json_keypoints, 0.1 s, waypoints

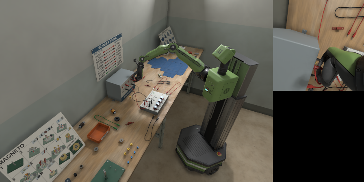R 640 -424 147, 83 40 -39, -41 -3 -91, 0, tips 15 34 107, 19 54 109, 7 45 63, -10 44 55. Base. Camera 1072 859 1059, -27 -75 -61, -94 35 -1
{"arm": {"points": [540.3, -471.8, 193.0, 644.1, -423.5, 155.8, 635.8, -424.1, 137.3], "thumb": [14.7, 34.4, 106.9], "index": [18.6, 54.4, 109.0], "middle": [6.7, 44.9, 63.0], "ring": [-10.0, 43.5, 55.2]}, "base": [0.0, 0.0, 0.000]}

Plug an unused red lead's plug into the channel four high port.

{"arm": {"points": [542.9, -474.4, 192.7, 646.7, -425.9, 155.7, 638.4, -426.4, 137.2], "thumb": [19.9, 55.4, 94.0], "index": [23.2, 35.4, 95.0], "middle": [6.7, 45.0, 63.0], "ring": [-9.9, 43.1, 55.6]}, "base": [0.0, 0.0, -0.001]}
